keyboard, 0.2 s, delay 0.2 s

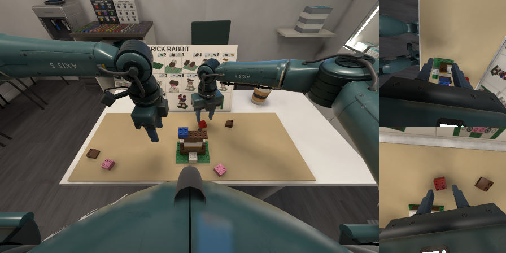R 64 418 414, 1 100 -1, 96 0 29, 46. L -100 322 262, 0 100 1, 7 -1 100, 46. Base. Head 0 49. Camera 1214, 0 75 66, 100 0 0

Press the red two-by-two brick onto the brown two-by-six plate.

R> f1 L> a40 f19 s8 e3
